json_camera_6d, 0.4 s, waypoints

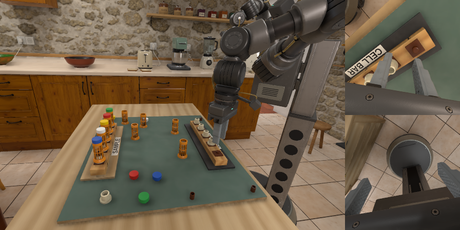R 358 -352 1097, -5 92 38, 58 -29 76, 110. L 154 74 591, -5 92 38, -64 27 -72, 34. Base. Camera 1222, 5 -92 -38
{"right": {"position": [0.358, -0.352, 1.097], "rotation": [-0.816, -0.255, 0.519, 0.577, -0.287, 0.765], "gripper": 0.110}, "left": {"position": [0.154, 0.074, 0.591], "rotation": [0.763, 0.279, -0.583, -0.644, 0.265, -0.717], "gripper": 0.034}, "base": [0.000, 0.000, 0.000]}

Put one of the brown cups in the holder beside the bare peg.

{"right": {"position": [0.358, -0.352, 1.096], "rotation": [-0.815, -0.256, 0.519, 0.577, -0.288, 0.764], "gripper": 0.110}, "left": {"position": [0.216, 0.165, 0.470], "rotation": [0.763, 0.279, -0.583, -0.645, 0.266, -0.717], "gripper": 0.034}, "base": [0.000, 0.000, 0.000]}
